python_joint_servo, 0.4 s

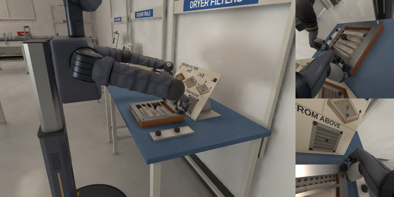R joints 73 19 -92 93 38 -94 106, 572 -59 917, 0 0 -100, 86 -51 0, 12, tips 8 28 124, 16 65 125, 7 45 63, -10 43 56, -22 42 51. L joints 77 32 -90 58 122 -80 -97, 573 170 917, 0 -1 -100, 44 90 -1, 11, tips 22 -29 124, 15 -66 126, 7 -45 63, -10 -43 56, -22 -42 51. Torso joints 743. Base. Camera 34 -962 1388, 32 88 -36, 94 -34 0
right.servo_j([1.281, 0.328, -1.602, 1.621, 0.666, -1.643, 1.858])
right.gripper.move(0.012)
right.move_thumb(0.008, 0.028, 0.124)
right.move_index(0.016, 0.065, 0.125)
right.move_middle(0.007, 0.045, 0.063)
right.move_ring(-0.010, 0.043, 0.056)
right.move_little(-0.022, 0.042, 0.051)
left.servo_j([1.342, 0.551, -1.574, 1.019, 2.135, -1.391, -1.687])
left.gripper.move(0.011)
left.move_thumb(0.022, -0.029, 0.124)
left.move_index(0.015, -0.066, 0.126)
left.move_middle(0.007, -0.045, 0.063)
left.move_ring(-0.010, -0.043, 0.056)
left.move_little(-0.022, -0.042, 0.051)
torso.move(0.743)
base.move(0.000, 0.000, 0.000)

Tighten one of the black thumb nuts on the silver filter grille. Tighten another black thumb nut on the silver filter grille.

right.servo_j([1.281, 0.323, -1.600, 1.613, 0.671, -1.652, 1.861])
right.gripper.move(0.000)
right.move_thumb(0.025, 0.057, 0.113)
right.move_index(0.020, 0.040, 0.115)
left.servo_j([1.346, 0.543, -1.578, 1.011, 2.128, -1.400, -1.691])
left.gripper.move(0.000)
left.move_thumb(0.012, -0.050, 0.117)
left.move_index(0.019, -0.043, 0.117)
